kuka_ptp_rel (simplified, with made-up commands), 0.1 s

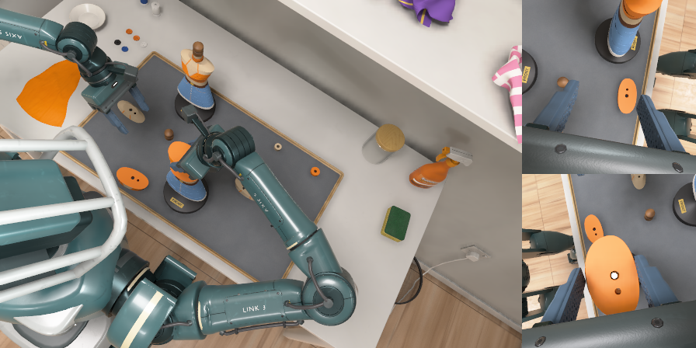R joints 129 50 -102 122 -48 65 -21, 338 -74 280, 0 50 -86, 100 -1 -1, 57. L joints 133 50 -117 121 -47 57 -32, 361 91 238, 0 -51 -86, -100 0 0, 67. Torso joints 326. Base. Camera 56 -276 1074, 40 4 -92, 52 -84 18

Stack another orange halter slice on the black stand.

R: PTP_REL {A1 -0.17, A2 0.04, A3 -0.11, A4 0.16, A5 -0.23, A6 -0.20, A7 0.02}
R: GRIP(52.9)
